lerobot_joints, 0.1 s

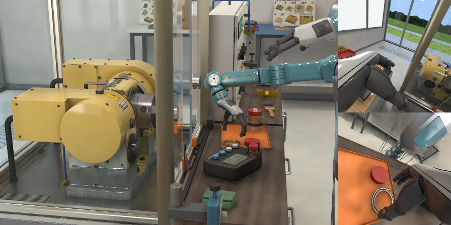R joints 77 49 -68 62 -74 109 58, 477 -369 63, 0 0 -100, -73 68 0, 80, tips 15 -1 125, 21 94 126, 4 94 125. L joints 114 81 -37 117 97 -94 95, 401 333 519, 44 -67 -60, -82 -57 4, 96, tips 15 12 123, 21 -106 124, 4 -106 125. Torso joints 255. Base. Camera 628 1638 750, 5 -96 -29, -100 -5 -1
{"right_j1.pos": 77.3, "right_j2.pos": 49.3, "right_j3.pos": -68.3, "right_j4.pos": 62.0, "right_j5.pos": -74.2, "right_j6.pos": 108.6, "right_j7.pos": 57.6, "right_grip.pos": 83, "right_thumb_x.pos": 15.4, "right_thumb_y.pos": -0.8, "right_thumb_z.pos": 124.6, "right_index_x.pos": 21.3, "right_index_y.pos": 94.0, "right_index_z.pos": 125.5, "right_middle_x.pos": 3.9, "right_middle_y.pos": 94.1, "right_middle_z.pos": 125.3, "left_j1.pos": 113.6, "left_j2.pos": 80.6, "left_j3.pos": -36.8, "left_j4.pos": 116.8, "left_j5.pos": 96.9, "left_j6.pos": -94.1, "left_j7.pos": 94.8, "left_grip.pos": 100, "left_thumb_x.pos": 15.1, "left_thumb_y.pos": 11.9, "left_thumb_z.pos": 123.1, "left_index_x.pos": 21.2, "left_index_y.pos": -105.6, "left_index_z.pos": 124.3, "left_middle_x.pos": 4.1, "left_middle_y.pos": -106.2, "left_middle_z.pos": 125.3, "t1.pos": 255.4, "forward.pos": 0.0, "left.pos": 0.0, "turn_left.pos": 0.0}

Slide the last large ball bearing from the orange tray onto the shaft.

{"right_j1.pos": 76.7, "right_j2.pos": 48.8, "right_j3.pos": -68.5, "right_j4.pos": 60.9, "right_j5.pos": -74.7, "right_j6.pos": 107.9, "right_j7.pos": 56.6, "right_grip.pos": 83, "right_thumb_x.pos": 15.2, "right_thumb_y.pos": -0.7, "right_thumb_z.pos": 124.6, "right_index_x.pos": 21.3, "right_index_y.pos": 93.9, "right_index_z.pos": 125.5, "right_middle_x.pos": 3.9, "right_middle_y.pos": 93.9, "right_middle_z.pos": 125.3, "left_j1.pos": 113.6, "left_j2.pos": 80.5, "left_j3.pos": -36.8, "left_j4.pos": 116.8, "left_j5.pos": 96.9, "left_j6.pos": -94.1, "left_j7.pos": 94.8, "left_grip.pos": 100, "left_thumb_x.pos": 15.1, "left_thumb_y.pos": 11.9, "left_thumb_z.pos": 123.1, "left_index_x.pos": 21.2, "left_index_y.pos": -105.6, "left_index_z.pos": 124.3, "left_middle_x.pos": 4.1, "left_middle_y.pos": -106.1, "left_middle_z.pos": 125.3, "t1.pos": 255.4, "forward.pos": 0.0, "left.pos": -0.1, "turn_left.pos": 0.0}
